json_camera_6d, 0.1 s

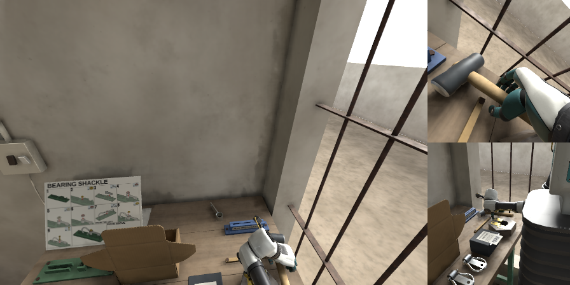R 269 492 718, 0 84 54, 99 -6 9, 42, tips 15 18 124, 21 75 125, 4 76 125, -13 75 121, -28 77 110. Base. Camera 789, 0 -88 -47
{"arm": {"position": [0.269, 0.492, 0.718], "rotation": [-0.108, -0.532, 0.840, 0.994, -0.057, 0.092], "gripper": 0.042, "thumb": [0.015, 0.018, 0.124], "index": [0.021, 0.075, 0.125], "middle": [0.004, 0.076, 0.125], "ring": [-0.013, 0.075, 0.121], "little": [-0.028, 0.077, 0.110]}, "base": [0.000, 0.000, 0.000]}

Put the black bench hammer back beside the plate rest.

{"arm": {"position": [0.268, 0.464, 0.707], "rotation": [-0.134, -0.523, 0.842, 0.991, -0.067, 0.116], "gripper": 0.043, "thumb": [0.015, 0.018, 0.124], "index": [0.021, 0.075, 0.125], "middle": [0.004, 0.076, 0.125], "ring": [-0.013, 0.075, 0.121], "little": [-0.028, 0.078, 0.110]}, "base": [0.000, 0.000, 0.000]}
